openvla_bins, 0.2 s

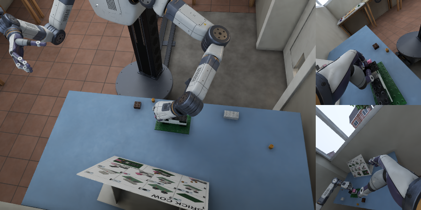R -486 -199 938, 95 31 -6, -31 85 -43, 96, tips 15 -12 123, 21 106 124, 4 106 125, -13 107 122, -28 104 102. L 32 40 1043, 8 38 92, 98 16 -15, 2, tips 18 -35 102, 19 -60 104, 7 -44 72, -10 -40 63, -21 -39 57. Base. Camera 1002, -9 -50 -86

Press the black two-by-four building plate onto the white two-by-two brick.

128 128 128 128 128 128 255 128 128 128 128 128 128 128 128 128 128 128 128 128 128 128 127 123 119 128 128 128 1 128 130 128 128 127 128 128 128 127 128 128 128 128 127 128 128 128 128
